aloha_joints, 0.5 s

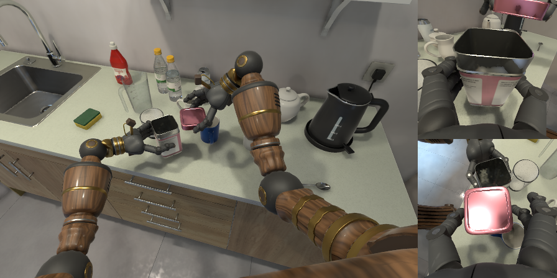R joints 43 -4 76 41 -110 18, 655 -46 196, 2 66 -75, 100 3 5, 82, tips 0 -50 145, 23 77 145, 0 50 147, -23 77 145. L joints 26 5 68 80 -74 8, 673 63 103, 32 -92 -22, -94 -33 1, 74, tips 0 49 145, 23 -43 146, 0 -43 146, -23 -43 146. Torso joints 890. Camera 129 -12 679, 66 -10 -75, -15 -99 0
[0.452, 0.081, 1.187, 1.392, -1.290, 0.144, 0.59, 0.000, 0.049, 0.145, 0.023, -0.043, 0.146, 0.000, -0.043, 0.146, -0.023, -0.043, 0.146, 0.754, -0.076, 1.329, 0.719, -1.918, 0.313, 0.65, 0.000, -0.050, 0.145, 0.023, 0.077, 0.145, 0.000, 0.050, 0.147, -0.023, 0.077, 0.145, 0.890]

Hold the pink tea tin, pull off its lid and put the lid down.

[0.430, 0.064, 1.189, 1.376, -1.241, 0.135, 0.47, 0.000, 0.015, 0.139, 0.023, -0.023, 0.144, 0.000, -0.023, 0.144, -0.023, -0.023, 0.144, 0.427, 0.101, 1.629, 0.834, -1.823, 0.327, 0.54, 0.000, -0.016, 0.139, 0.023, 0.077, 0.145, 0.000, -0.002, 0.133, -0.023, 0.077, 0.145, 0.890]
